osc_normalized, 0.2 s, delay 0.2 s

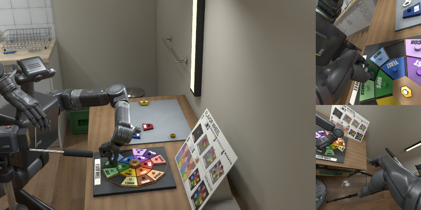R 266 -275 394, -1 1 -100, 100 0 -1, 96, tips 15 -12 123, 21 106 124, 4 106 125, -13 107 122, -28 104 102. L 419 47 47, -3 0 -100, 87 -49 -3, 3, tips 16 -33 125, 16 -59 126, 7 -44 66, -10 -41 59, -22 -41 53. Base. Camera 1021 -1233 997, -25 87 -43, 96 28 -1

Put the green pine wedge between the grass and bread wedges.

[0.003, 0.001, 0.000, 0.000, 0.000, 0.000, -1.00, 0.000, 0.000, 0.000, 0.000, 0.000, 0.000, 0.000, 0.000, 0.000, 0.000, 0.000, 0.000, 0.000, 0.000, 0.000, 0.003, 0.002, -0.005, 0.000, 0.000, 0.000, 0.82, 0.000, 0.012, 0.000, -0.005, -0.015, -0.001, 0.000, 0.000, 0.006, 0.000, -0.001, 0.007, -0.002, 0.000, 0.006, 0.000, 0.000, 0.000]
